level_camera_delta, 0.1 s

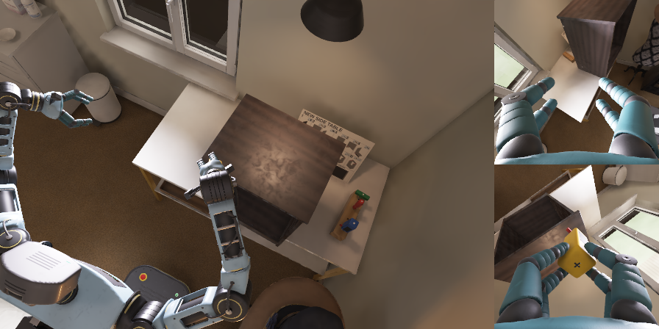R -23 872 362, -5 84 54, -56 -47 68, 19, tips 19 -17 130, 19 18 130, -19 17 130, -19 -16 130. L -476 986 616, 77 61 20, 6 24 -97, 62, tips 19 39 131, 19 -39 131, -19 -39 131, -19 39 131. Base. Camera 2448, 7 91 40, 100 -8 0

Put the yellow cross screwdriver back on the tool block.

R501500501500500500485t498535478i502450454m502451454r502548455 L501501501500500500500t500501500i500500500m500500500r500500500 B516491498
